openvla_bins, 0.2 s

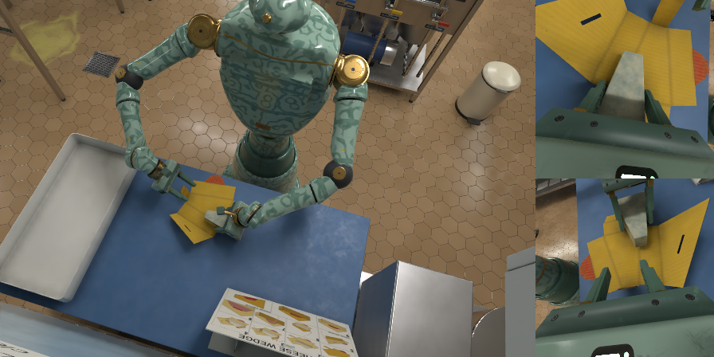R -283 46 1316, 67 54 51, -35 83 -44, 52. L -164 152 1327, -60 17 78, 33 -84 43, 65. Base. Camera 1292, 7 -44 -90

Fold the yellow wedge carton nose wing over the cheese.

127 127 127 127 129 128 120 128 128 128 128 128 128 132 128 128 128
